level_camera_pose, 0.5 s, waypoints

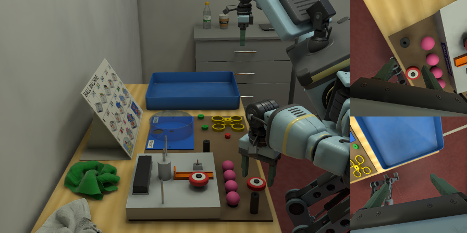R 308 434 1762, 0 100 0, 16 0 99, 110. L 224 636 917, 0 100 0, -78 0 63, 71. Base. Camera 728, -1 42 91, 100 3 0
R577608690500600500516500599110 L556659479500600500422500563071 B500500500

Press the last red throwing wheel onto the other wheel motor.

B499479500
